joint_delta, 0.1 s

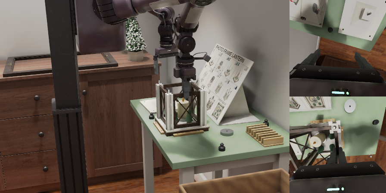R joints 104 31 -125 122 -60 -4 -5, 357 -115 161, 0 0 -100, 2 -100 0, 7. L joints 98 71 -122 105 -66 -4 45, 412 375 136, 0 0 -100, -97 -23 0, 110. Torso joints 814. Base. Camera -124 -1646 682, 19 93 -31, 98 -21 -4

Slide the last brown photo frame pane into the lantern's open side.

R499499499498500501498515 L500499500499499501500500 T499 B500500500
